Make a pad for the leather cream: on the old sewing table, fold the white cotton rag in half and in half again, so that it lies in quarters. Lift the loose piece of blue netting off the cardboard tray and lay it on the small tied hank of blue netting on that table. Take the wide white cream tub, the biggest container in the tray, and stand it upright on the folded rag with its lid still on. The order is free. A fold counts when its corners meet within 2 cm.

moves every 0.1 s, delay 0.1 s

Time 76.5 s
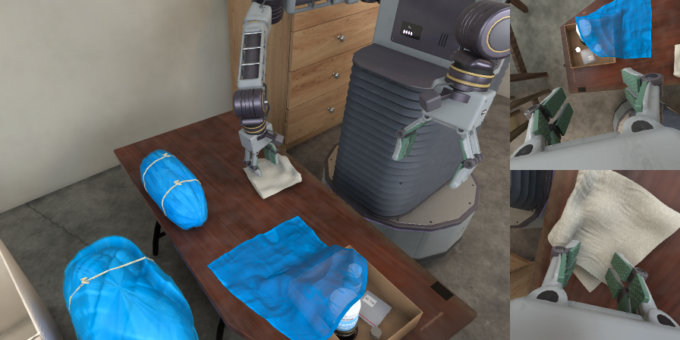C539 R507674472516598514427521435059e513580556 L580601378485598486431500573092e689543396

R493501496500500500515
R495501496500500500500
R495502497499500501513
R496503498497499502500
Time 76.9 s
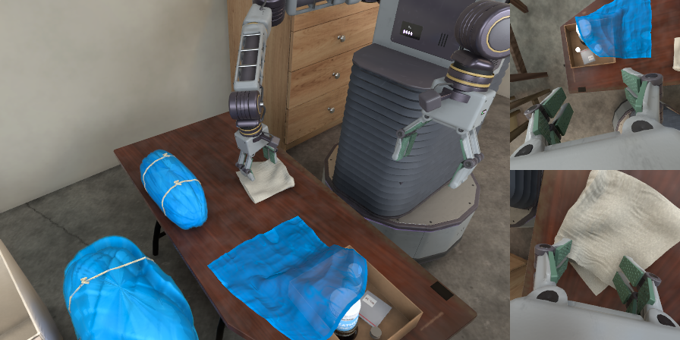C539 R505675470515598514427521435084e514581554 L580601378485598486431500573092e689543396

R497504500496499503506
R499505501496500505500
R500506500495500506500
R500505501494500506500
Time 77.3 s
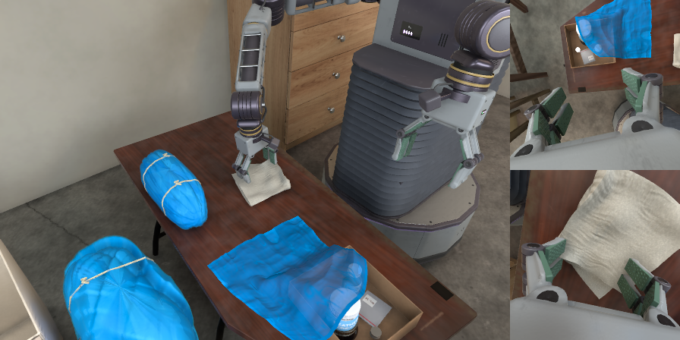C539 R503677469510599509426513434098e514581556 L580601379485598486431500573092e689543396

R500505501494500506500
R501503501496500504497
R501501501499500501508
R500501501500500499490
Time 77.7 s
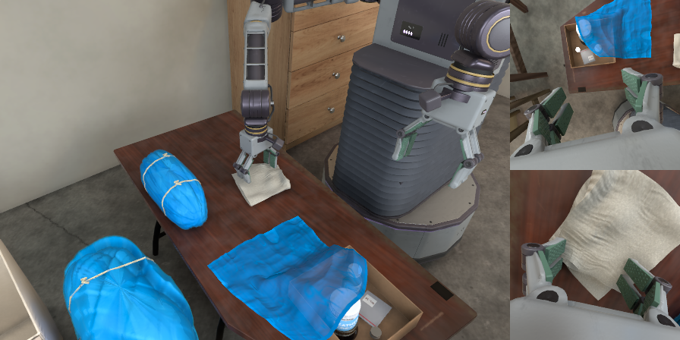C539 R503678469501600501425501434097e512580560 L580601379485598486431500573092e689543396

R500502501500500499510
hold
R501503502
R500499501500500500490
